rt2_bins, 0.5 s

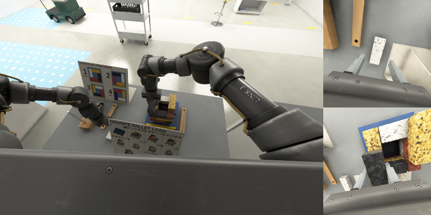R 512 78 209, 0 0 -100, -11 -99 0, 45. L 376 376 126, -1 1 -100, -21 -98 0, 68. Base. Camera 120 5 802, 52 2 -86, 4 -100 0

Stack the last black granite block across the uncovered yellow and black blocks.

0 128 129 128 128 128 128 174 128 128 90 128 128 128 98 128 128 128
